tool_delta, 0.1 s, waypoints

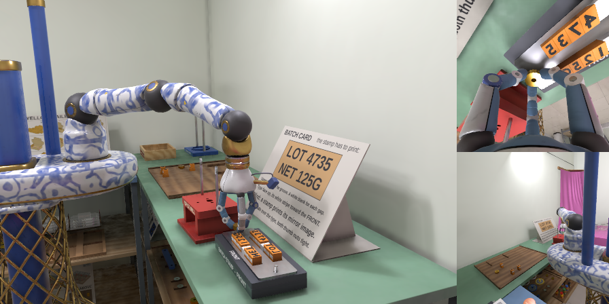R 15 362 929, 0 100 0, -79 0 -62, 22, tips 0 -18 146, 18 10 145, -16 8 146. Base. Camera 422, -1 18 98, 100 3 0

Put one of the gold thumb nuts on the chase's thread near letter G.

R502503502500501574486t501512495i483491491m517497493 B500500500
